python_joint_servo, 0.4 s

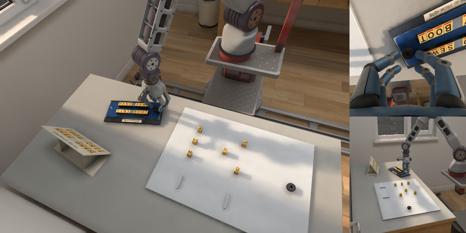R joints 29 32 117 0 31 66, 715 -237 53, 0 0 -100, -9 -100 0, 32, tips 18 -24 147, 18 24 147, -18 24 147, -18 -24 147. Torso joints 386. Camera 1184 109 758, -50 -29 -82, -39 92 -8
arm.servo_j([0.508, 0.558, 2.039, -0.005, 0.549, 1.160])
arm.gripper.move(0.032)
arm.move_thumb(0.018, -0.024, 0.147)
arm.move_index(0.018, 0.024, 0.147)
arm.move_middle(-0.018, 0.024, 0.147)
arm.move_ring(-0.018, -0.024, 0.147)
torso.move(0.386)

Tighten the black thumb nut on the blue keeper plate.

arm.servo_j([0.509, 0.573, 2.042, -0.005, 0.529, 1.160])
